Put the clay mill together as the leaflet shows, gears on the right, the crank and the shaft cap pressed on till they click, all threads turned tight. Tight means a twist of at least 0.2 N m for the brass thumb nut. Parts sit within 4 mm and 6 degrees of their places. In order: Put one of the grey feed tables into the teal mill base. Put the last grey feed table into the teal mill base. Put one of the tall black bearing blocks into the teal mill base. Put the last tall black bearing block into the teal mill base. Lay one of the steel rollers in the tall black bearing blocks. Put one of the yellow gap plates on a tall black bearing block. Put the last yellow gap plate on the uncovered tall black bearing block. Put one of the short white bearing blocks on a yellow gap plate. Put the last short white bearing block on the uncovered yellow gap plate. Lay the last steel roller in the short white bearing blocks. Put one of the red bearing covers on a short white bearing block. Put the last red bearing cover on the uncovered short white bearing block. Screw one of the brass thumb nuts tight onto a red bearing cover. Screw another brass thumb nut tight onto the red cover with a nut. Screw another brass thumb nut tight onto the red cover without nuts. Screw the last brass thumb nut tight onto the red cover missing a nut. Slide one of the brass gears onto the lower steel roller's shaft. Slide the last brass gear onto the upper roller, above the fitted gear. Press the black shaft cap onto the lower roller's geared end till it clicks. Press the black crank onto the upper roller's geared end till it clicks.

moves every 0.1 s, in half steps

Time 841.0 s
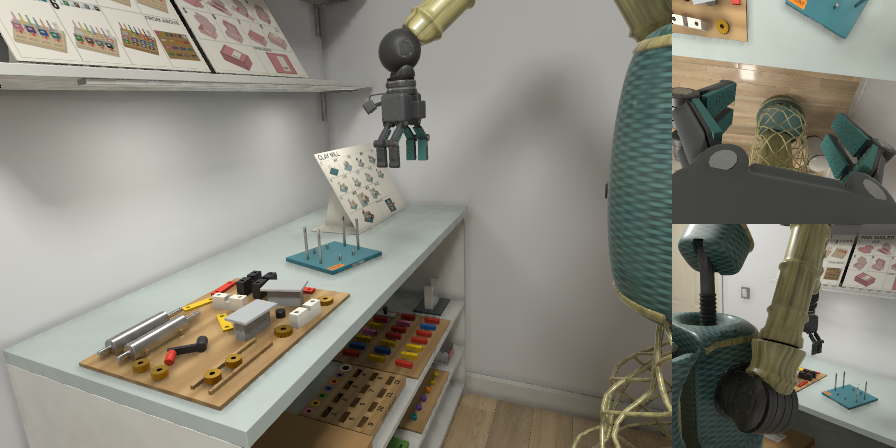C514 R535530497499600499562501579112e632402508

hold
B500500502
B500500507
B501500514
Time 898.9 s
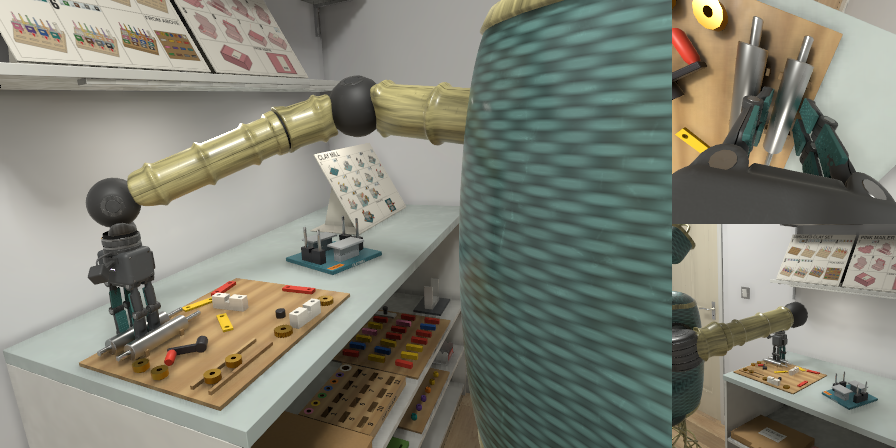C514 R402590445500600500412500547037e511499480

hold
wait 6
R500500498
hold
hold
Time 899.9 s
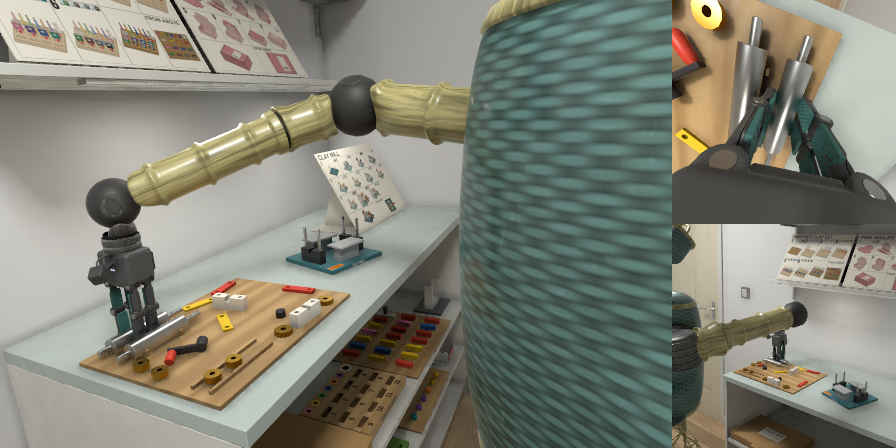C514 R402590445500600500412500547029e511499480

R503482503e508498508
R512466511
R533460536500504500500
R552462559500506500500e556470550
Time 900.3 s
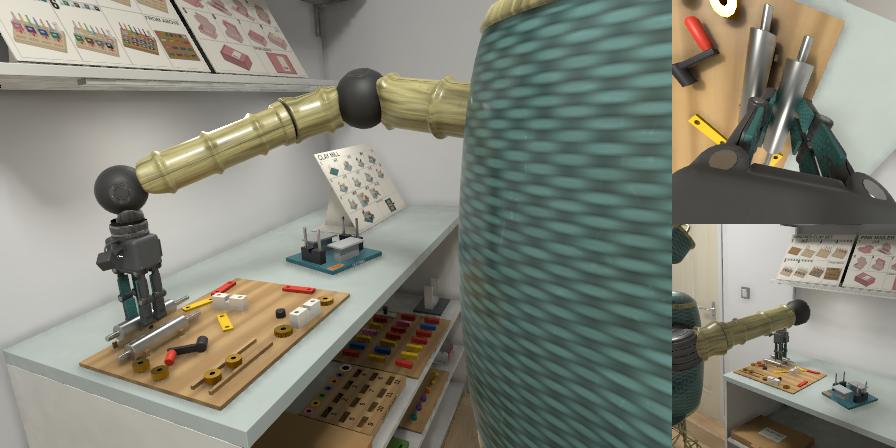C514 R407584450500600501413499549029e515495483

R565468575498506500500e570476562
R568474580498506500500e574478561
R568474580500508500500e572474554
R568474578500508498500e572478550
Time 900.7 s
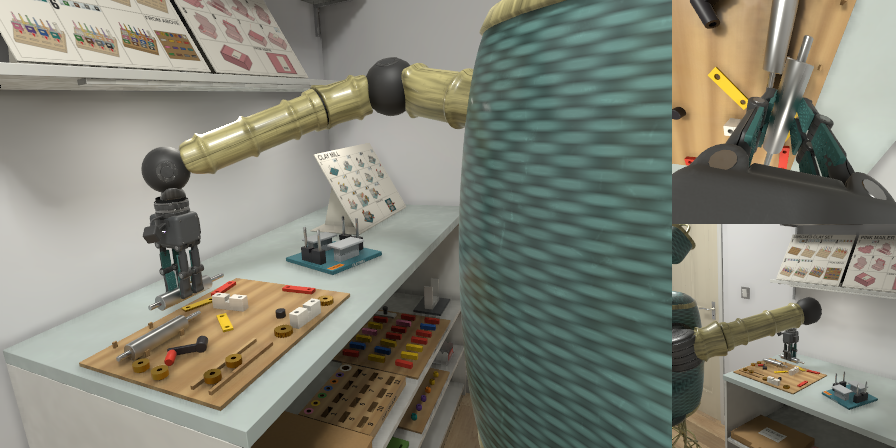C514 R421579466499600500415499553029e531490496

R569474580500508498500e575480548
R569476582499506498500e578480545
R569476580500506500500e578484543
R568474578500508500500e577486539
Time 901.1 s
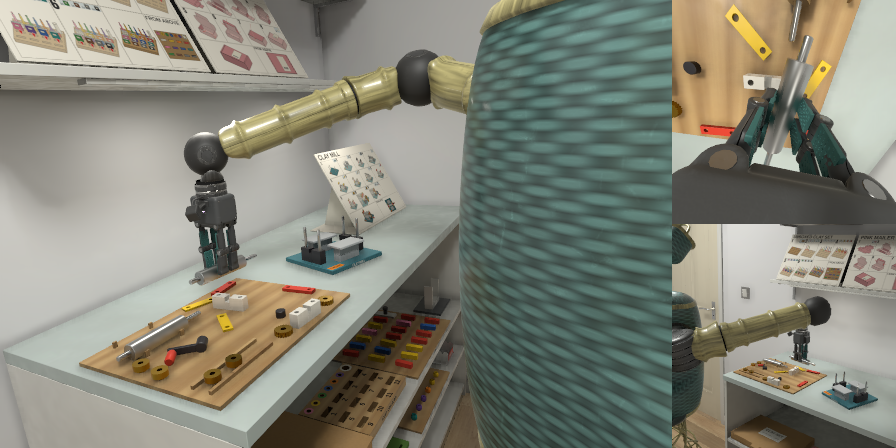C514 R436574483499600500418499557029e547486506

R568474578500508498500e576486534
R568476580500506498500e575486530
R568480578500506500500e576488528
R568478578500508500500e576490526
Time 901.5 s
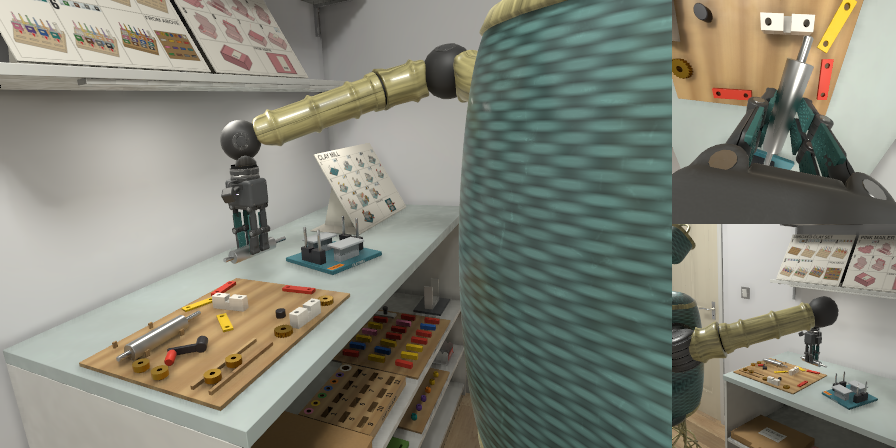C514 R451569500499600500421499561029e565483513

R566478577500508498500e573494523
R566480577500506498500e571498521
R566484579500506500500
R568484580500508500500
